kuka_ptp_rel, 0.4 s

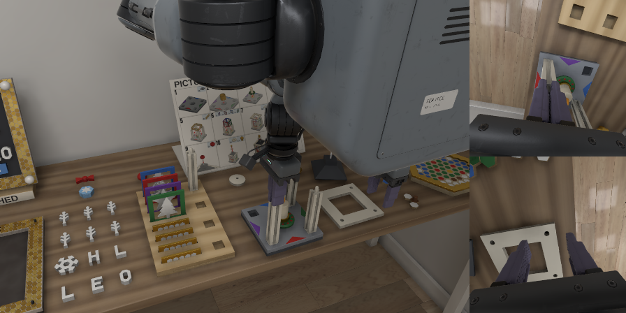R joints 66 60 -122 120 -45 -35 49, 241 -288 65, 0 0 -100, -100 1 0, 56. L joints 85 7 -122 123 -65 -21 112, 239 40 161, 0 0 -100, 100 0 0, 7. Torso joints 671. Base. Camera -377 420 749, 76 -34 -55, -40 -92 2

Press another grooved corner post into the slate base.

R: PTP_REL {A1 -0.01, A2 -0.18, A3 0.06, A4 -0.10, A5 -0.01, A6 0.04, A7 0.10}
R: GRIP(56.1)
L: PTP_REL {A1 1.26, A2 0.52, A3 1.03, A4 1.49, A5 -1.00, A6 0.96, A7 0.89}
L: GRIP(19.7)
